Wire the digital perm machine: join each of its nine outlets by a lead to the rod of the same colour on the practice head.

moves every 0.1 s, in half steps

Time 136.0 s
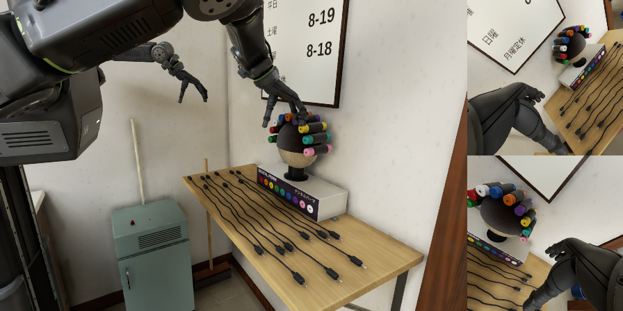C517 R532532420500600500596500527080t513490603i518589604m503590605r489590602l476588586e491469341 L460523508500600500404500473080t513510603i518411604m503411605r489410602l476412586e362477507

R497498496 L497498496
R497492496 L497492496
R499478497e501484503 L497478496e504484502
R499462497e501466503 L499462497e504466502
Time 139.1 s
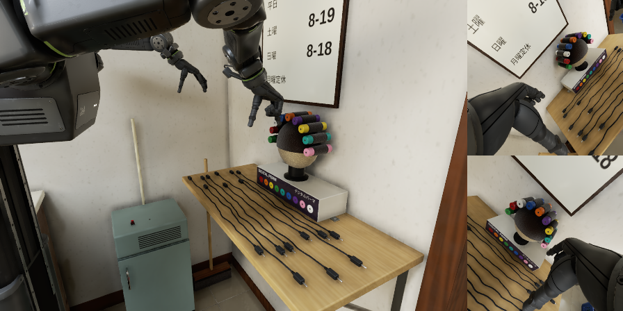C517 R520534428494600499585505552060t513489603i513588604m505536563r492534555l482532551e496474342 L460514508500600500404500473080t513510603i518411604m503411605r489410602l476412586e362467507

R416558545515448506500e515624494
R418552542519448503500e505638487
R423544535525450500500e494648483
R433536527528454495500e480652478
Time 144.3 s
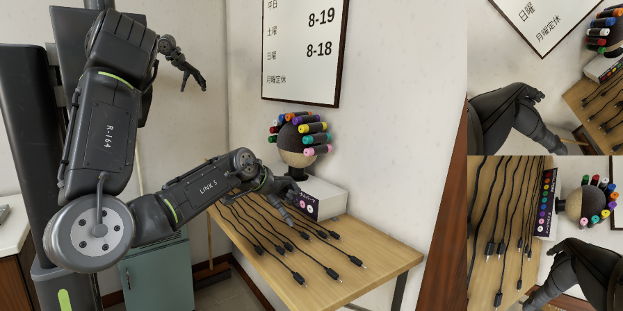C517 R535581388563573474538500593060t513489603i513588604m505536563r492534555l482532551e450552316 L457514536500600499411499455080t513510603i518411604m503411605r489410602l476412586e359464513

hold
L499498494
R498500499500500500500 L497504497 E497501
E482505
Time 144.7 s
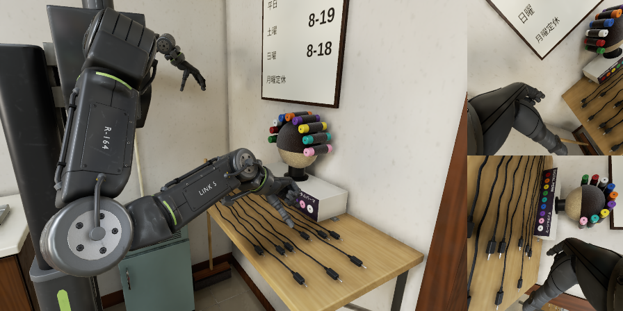C517 R535581387563573474538500593060t513489603i513588604m505536563r492534555l482532551e450552316 L457514535500600500411499455080t513510603i518411604m503411605r489410602l476412586e359464513

E460512
E446516
E452514
hold
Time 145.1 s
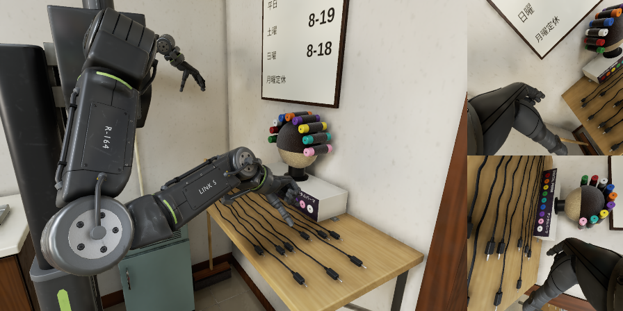C517 R535581387563573474538500593060t513489603i513588604m505536563r492534555l482532551e450552315 L457514535500600500411499455080t513510603i518411604m503411605r489410602l476412586e359464513

hold
hold
hold
hold
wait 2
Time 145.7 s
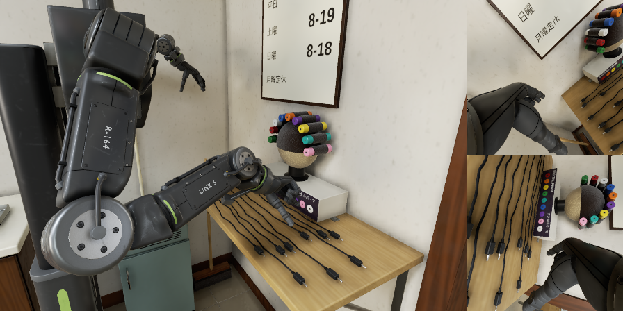C517 R535581387563573474538500593060t513489603i513588604m505536563r492534555l482532551e450552315 L457514535500600500410499455080t513510603i518411604m503411605r489410602l476412586e359464513

Lm500501500
Li498500500m500516499r500509501l500502501
Li497500500m500537488r500536496l502520506
Li496500500m501548468r502554473l505545497
Li497500500m502537463r502545457l506552474
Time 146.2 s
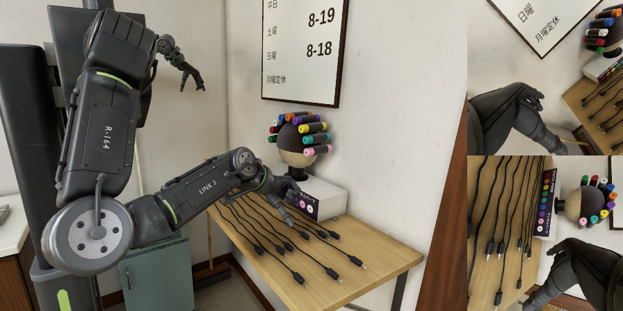C517 R535581387563573474538500593060t513489603i513588604m505536563r492534555l482532551e450552316 L457514535500600500411499455069t513510603i515411604m504447594r489445597l478433591e359464513

Lm502517472r502522461l504534460
Li499500500
Lm500501495l500501487
Lm500500496r500500498l501500498
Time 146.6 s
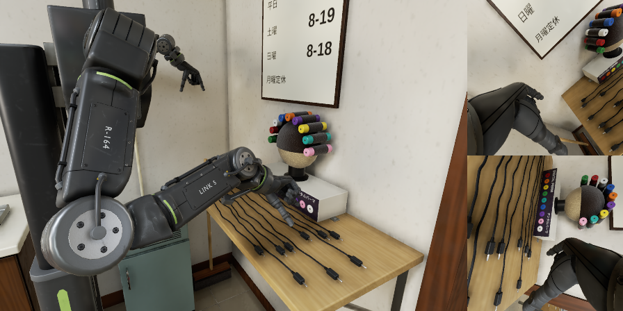C517 R535581387563573474538500593060t513489603i513588604m505536563r492534555l482532551e450552316 L457514535500600500411499455060t513511603i513411604m505464565r491467559l482468553e359464513

L501502494502502501500r500500498l500500498
L508510493504506502500
L521528488509516504500
L538550483513530504500r500500499
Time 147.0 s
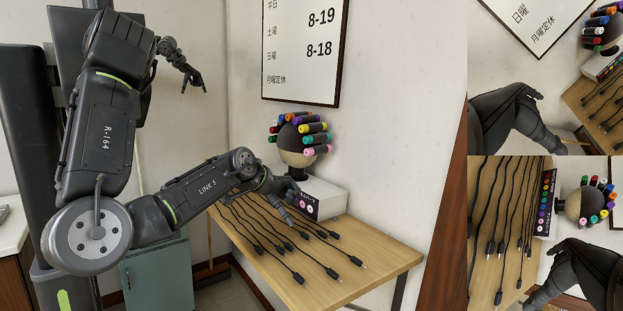C517 R535580387563573474538500593060t513489603i513588604m505536563r492534555l482532551e450552316 L459517535498600503408499461061t513511603i513411604m505464563r491467557l482467551e361466514

L553572475520542505500
L564590465525552503500r500499499
L573606451529558501500
L575618439530560497500
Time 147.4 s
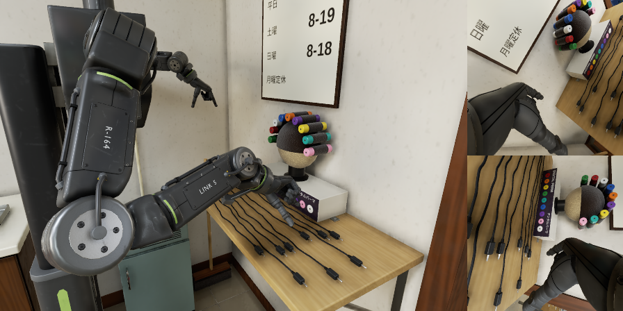C517 R535581388563573474538500593060t513489603i513588604m505536563r492534555l482532551e450552316 L471533530499598518400500492061t513511603i513411604m505464563r491466556l482467551e371480524

L574626427531560491500e570682526
L569626420534556486500e560702496
L556624418533546483500e540712464
L539616421534534481500e520704432
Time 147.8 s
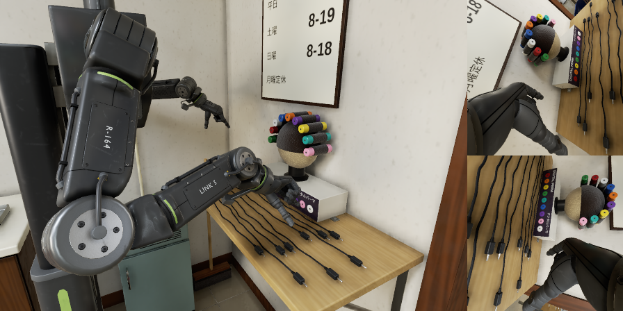C517 R535581388563573474538500593060t513489603i513588604m505536563r492534555l482532551e450552315 L484555518515592535403507525061t513511603i513411604m505464563r491466556l482467551e381512526

L522608428534522481500e502686405
L503598439534512486500e486662384
L485588450534502490500e478634373
L469578463530494497500e474604373
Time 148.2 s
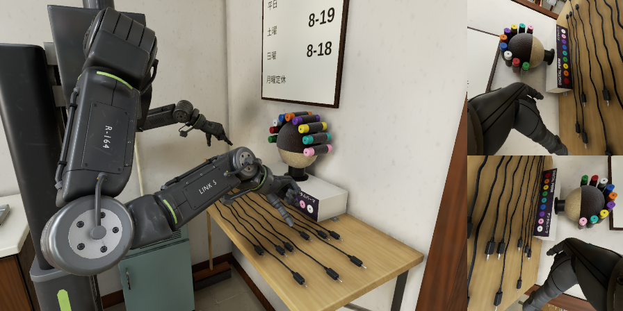C517 R535581387563573474538500593060t513489603i513588604m505536563r492534555l482532551e450552315 L485571509526582551406510532061t513511603i513411604m505464563r491466556l482467551e378543506

L461568472528490503500e474576382
L456558480526488506500e478552400
L458546486521488508500e485534423
L467532490516490508500e493520452
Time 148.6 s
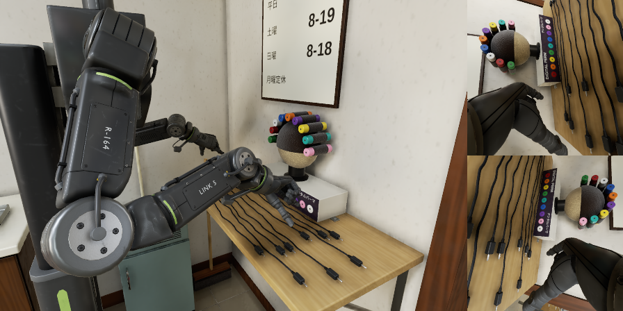C517 R535581387563573474538500593060t513489603i513588604m505536563r492534555l482532551e450552316 L477580507519575563404502527061t513511603i513411604m505464563r491466556l482467551e372555483

L479518492e503508481
L490510493
hold
hold
hold
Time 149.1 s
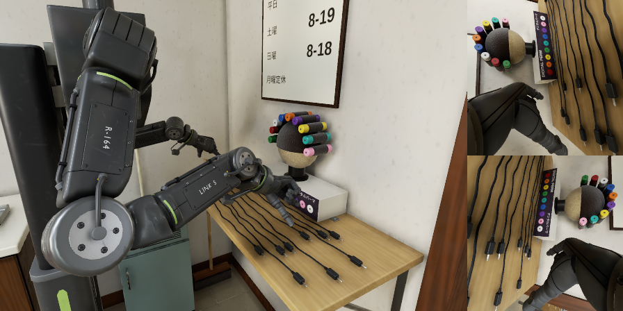C517 R535581387563573474538500593060t513489603i513588604m505536563r492534555l482532551e450552316 L475581507517573566403500525061t513511603i513411604m505464563r491466556l482467551e371556478

hold
hold
L500502491
L499504488
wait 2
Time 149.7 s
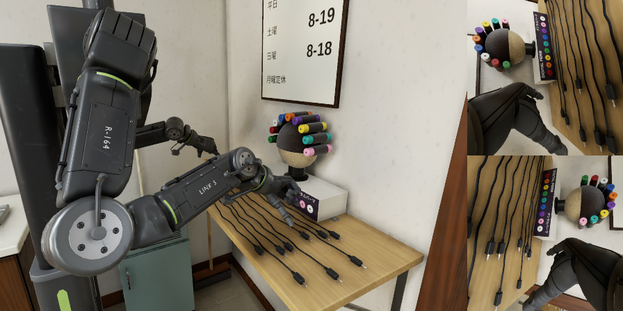C517 R535581387563573474538500593060t513489603i513588604m505536563r492534555l482532551e450552316 L475582507517573566403500525061t513511603i513411604m505464563r491466556l482467551e371556477

hold
R504508497500504500500t500502501i500498501 L505504494500496500500t500498501i500502501
R511510501500508500500t500507501i500493501 L512508493500492500500t500493501i500507501
R519514507500514500500t500511501i500488501 L521512493500488500500t500488501i500511501
R523516512500518500500t500512501i500488500 L526514493502486501500t500488501i500511501
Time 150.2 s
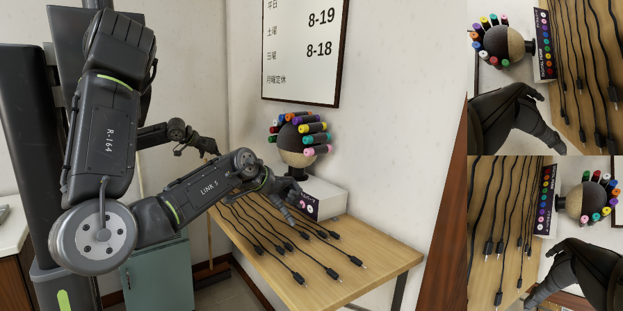C517 R537582388562573471541500591051t513494604i513580606m505536563r492534555l482532551e450554319 L477582507514573566402500521052t513506604i513418605m505464563r491466556l482467551e374558475

R528518516500520500500i500489500 L530516493502482501500i500512500
R530520520500522500500t500505499i500489500 L533518492500478500500i500512500
R532522520502524501500t500504498i500488500 L538518492500476500500t500497498i500511500
R532522520502526501500t500508499i500489500 L538518492500476500500t500493499i500512500
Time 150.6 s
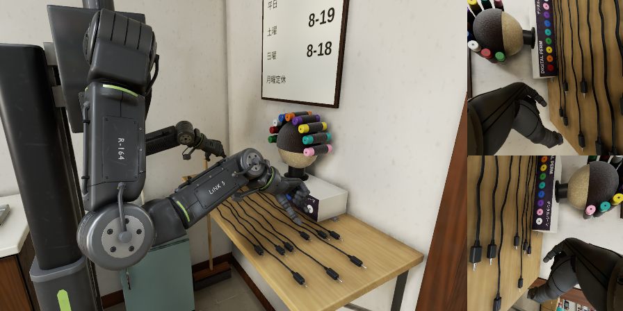C517 R542585392558573463553501585034t513504605i513566606m505536563r492534555l482532551e452561331 L483585506505574568400500508035t513496605i513433605m505464563r491466556l482467551e383563467

R534522521501526498500t500511500i500489500 L539518493502476501500t500490500i500512500e575516497
R534522521501526498500t500511500i500494500 L539518493502476501500t500489500i500505500e572510513
R533522523500524500500t500511500i500496500e545520594 L539518493500476500500t500489500i500505500e572506527
R532522520500524500500e558512580 L538518494500476500500t500490500e571504533
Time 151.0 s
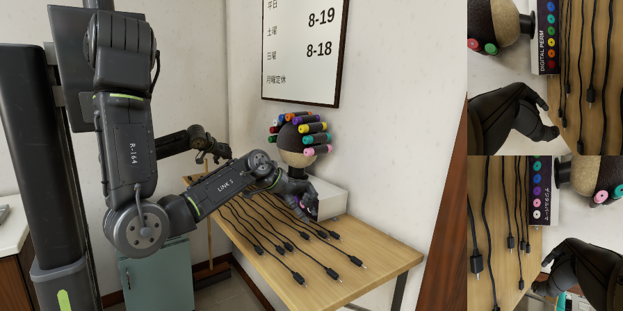C517 R548588396551573455566500575017t513517605i513557606m505536563r492534555l482532551e455565344 L490588506495573568400500493019t513484605i513442606m505464563r491466556l482467551e394566464

R532522520500524500500t501510498i502486496m500500499r500500499l500500499e567506571 L538520494500476500500t500497499i500507498l500500499e571500533
R535520520500526500500t499500500i500499500m500501500r501500500e569500568 L538518494502476501500t501481494i503522492m500500498r500500498l501500498e572498531
R535520520500526500500t500502500i500498500r500500501e573496570 L538518494502476501500t500497500i499500500m499500500r500500499l501500500e573496519
R535520520502526501500t501516495i502488495m500500498r500500499l500501499e572492571 L538518494500476500500t500488497i501507498m500500499r500500499l500500499
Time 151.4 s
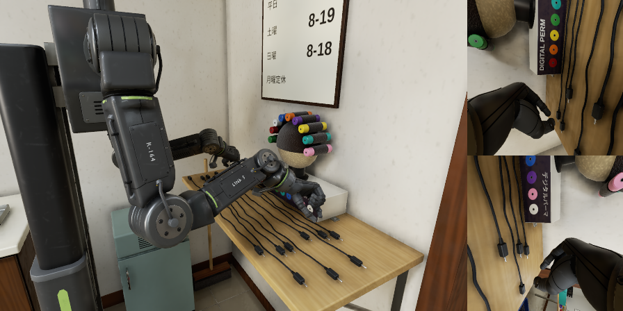C517 R555591401544573447577501564010t513522604i514552605m505537562r492534555l482532550e464565351 L496591506484573567403500477000t513471602i515457602m505464561r492466555l482467549e405566466

R537522520502526501500t500502500i499503500m500499500r499500500l500501500e565490581 L538518494500476500500t499506503i498488504m500500501r500500501l500500501
R539524521500524500500l500500501 L538520494501478498500
R540528522500522500500m500500501r500500501 L537522494501478498500
R539530524501520498500i499505501 L533524496500480500500
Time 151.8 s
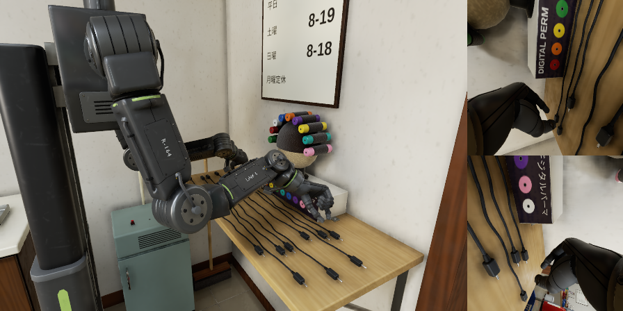C517 R561596405535573441586501552007t513525604i513553605m505536562r491534555l482533550e472564360 L503595506475573563407500463008t512475605i513446605m505463562r492466556l482467550e416566462

R535530520503516499500 L528526498500482500500t500501500
R530528515502510501500 L521530499500486500500
R524524510 L512530499
R518520504500502500500 L507526499502496501500
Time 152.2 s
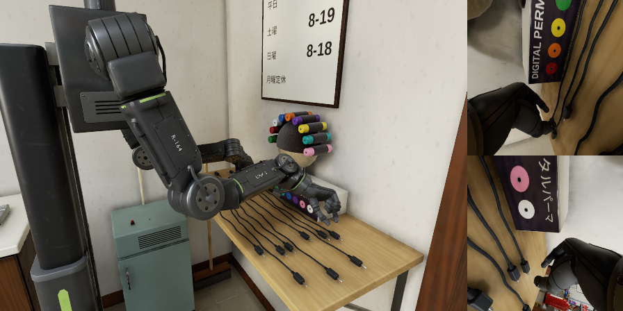C517 R568600409530573439589501545009t513524604i513555605m505537562r492534556l482533550e477562368 L507600506469573560411500454009t512476605i513446605m505463562r492466556l482467550e423564461

R509512500 L504516497
L501508498500498500500
L497502496
L497500496
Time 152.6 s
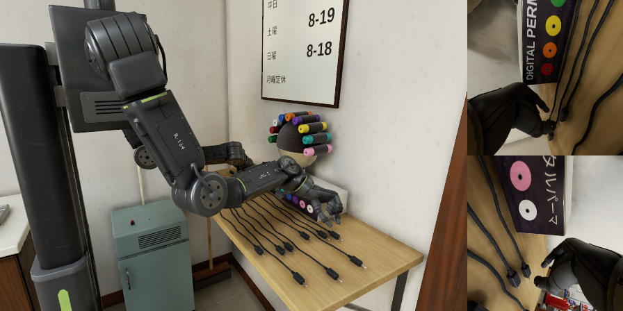C517 R569602409530573438590500545009t513524604i513555605m505537562r492534556l482533550e478561370 L508602506468573560412500453009t512476605i513446605m505463562r492466556l482467550e424564461

hold
R498504495
R498512495
R496520494502498501500e526486524
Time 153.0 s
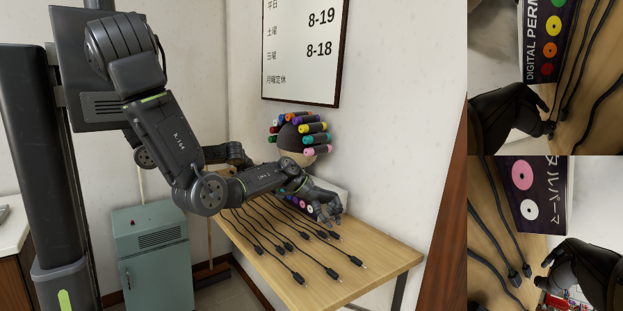C517 R569603409530573439589500545009t513524604i513555605m505537562r492534556l482533550e478561370 L508602506468573560412500453009t512476605i513446605m505463562r492466556l482467550e424564460

R496528496e530484520
R496530494e532484520
R497530492e528484529
R496524494
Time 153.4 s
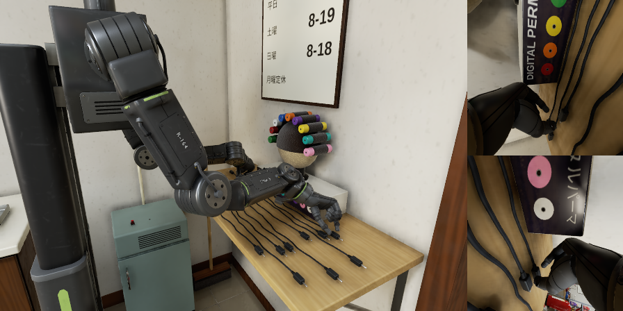C517 R569608409531573439589500546009t513524604i513555605m505537562r492534556l482533550e480561368 L508602506468573560412500453009t512476605i513446605m505463562r492466556l482467550e424564460

R496516494
hold
hold
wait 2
R497502496t500502500i500498500
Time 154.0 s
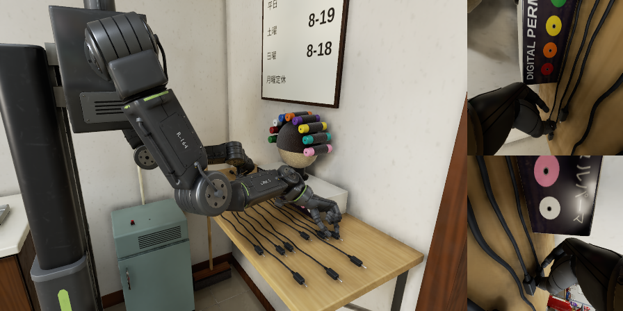C517 R569609409531573439589500546009t513524604i513555605m505537562r492534556l482533550e481561368 L508602506468573560412500453009t512476605i513446605m505463562r492466556l482467550e424564460

R497504496t500504500i500496500
R497504496501500498500
Rt500503500i501496500
Rt500503500i501496500
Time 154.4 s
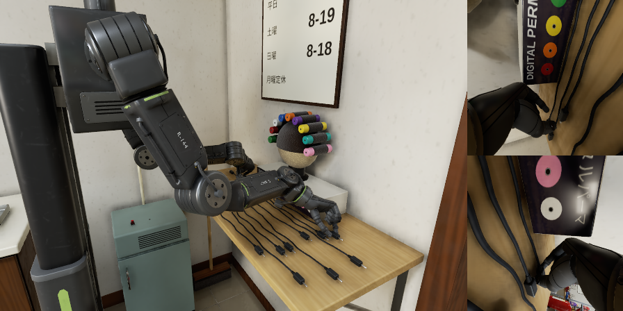C517 R569610409531573439589500546004t513527604i513551606m505537562r492534556l482533550e480561368 L508602506468573560412500453009t512476605i513446605m505463562r492466556l482467550e424564460

Rt500499500i500499500
Rt500504499i500495498m500500499r500500499l501500499
Rt501508497i501491496m500500497r500500497l501500498
Rt501511497i501490497
R496498494m500500497l501500498
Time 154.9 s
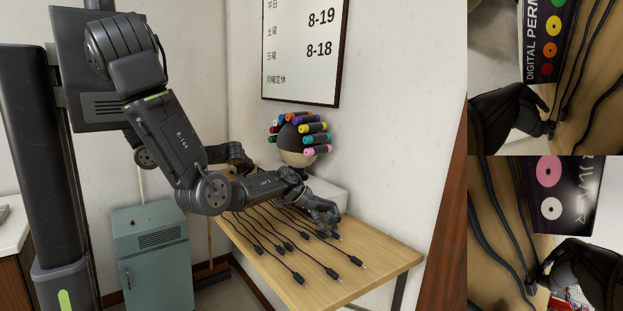C517 R569610409531573439589500546002t513528604i513549605m505537560r492534554l482533549e480561368 L508602506468573560412500453009t512476605i513446605m505463562r492466556l482467550e424564460

R489482490500498500500m500500497r500500498l501500498e518490513
R478464485500494500500i502491497r500500498e513494491
R462444481500486500500m500500497r500500498l500500498e503500470
R448430483500478500500e488504465
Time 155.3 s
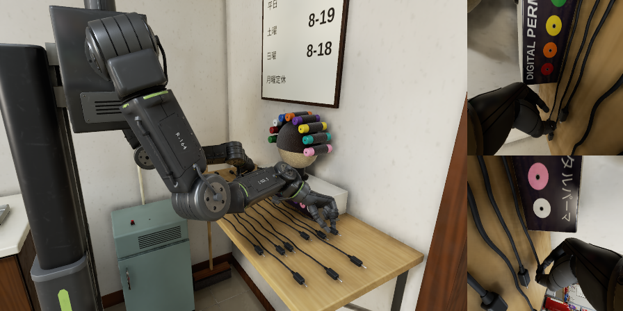C517 R566604408534573441587500549002t513529604i514549605m505537557r492533552l483533547e479561362 L508602506468573560412500453009t512476605i513446605m505463562r492466556l482467550e424564460

R439426492499470502500m500500497r500500498l500500498e478508469
R435426501499462502500
R436434508500458500500
R439442515500456500500m500501498r500501498l500501499
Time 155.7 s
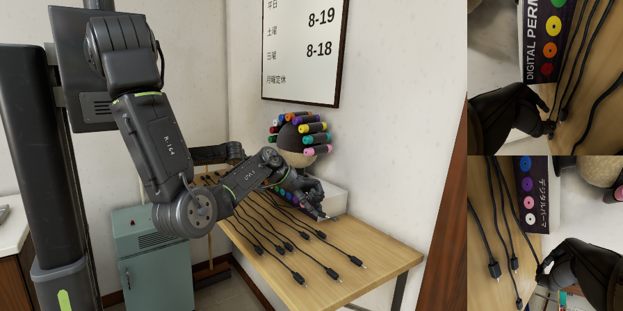C517 R555591409546573449575500567002t513529604i514549605m505537554r492533550l482533545e473563349 L508602506468573560412500453009t512476605i513446605m505463562r492466556l482467550e424564460

R445458522500456500500
R448470532500456500500
R454486544502456501500
R458498553501456503500t502510497r500501499l500501499
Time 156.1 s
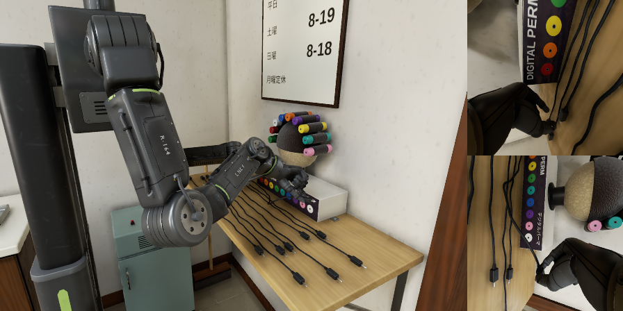C517 R547584415558573463554500584002t513529604i514549605m505538553r492534548l482534544e472561342 L508602506468573560412500453009t512476605i513446605m505463562r492466556l482467550e424564461

R460506558501456503500
R464510560500456500500
R464510560500456500500
R463510562502456501500r499501499
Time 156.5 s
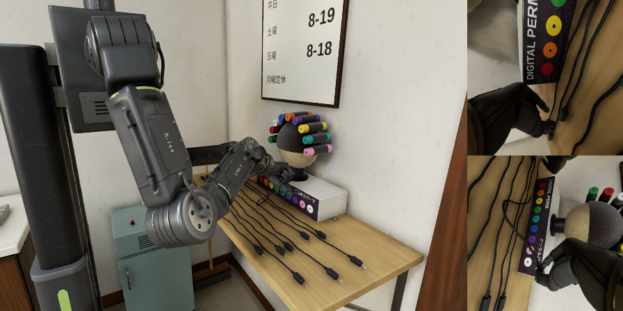C517 R540585427565573479530501596002t513529604i514549605m505538553r492535548l482535543e475560341 L508602506468573560412500453009t512476605i513446605m505463562r492466556l482467550e424564461

R463512562502454501500
R464514560502454501500
R466520559502454501500
R469526558502456501500
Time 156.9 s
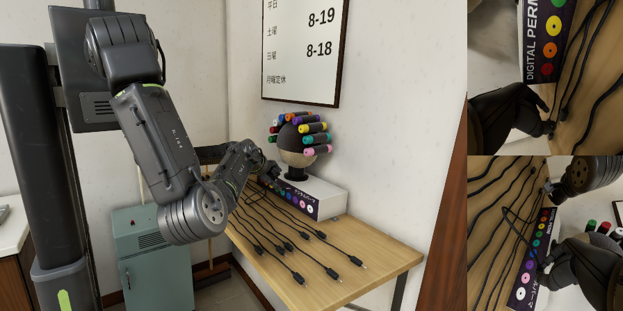C517 R534587439568573498502501600002t513529604i514549605m505538553r491536547l482535543e480558342 L508602506468573560412500453009t512476605i513446605m505463562r492466556l482467550e424564460

R472532557502456501500
R472538556502456501500
R477542556502454501500
R484544555502456501500
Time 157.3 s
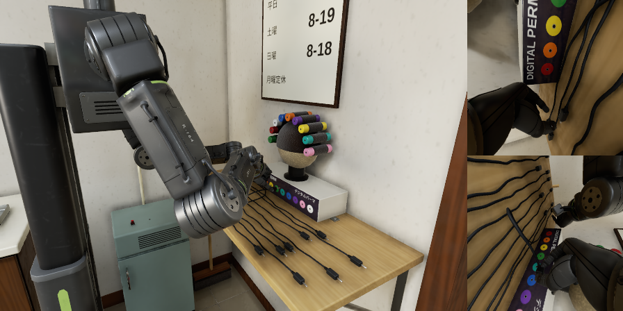C517 R529593451566573516476500597002t513529604i514549605m505538553r491536547l482535543e487556345 L508602506468573560412500453009t512476605i513446605m505463562r492466556l482467550e424564460

R503546548502462501500
R522548542502470501500
R532540529500482500500
R531530518500490500500
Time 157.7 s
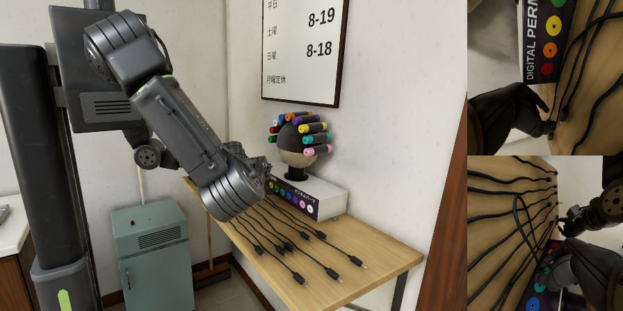C517 R531601460562573529457500590002t513529604i514549605m505538553r491536547l482535543e496551352 L508602506468573560412500453009t512476605i513446605m505463562r492466556l482467550e424564460

R517516506
hold
hold
hold
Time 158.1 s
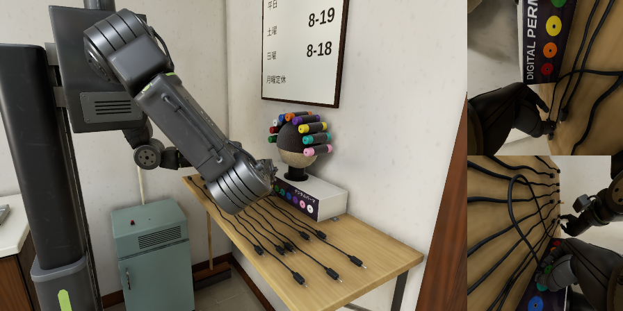C517 R534603461561573530455500590002t513529604i514549605m505538553r491536547l482535543e499549354 L508602506468573560412500453009t512476605i513446605m505463562r492466556l482467550e424564460

R497502496
hold
R501500498
R503500499
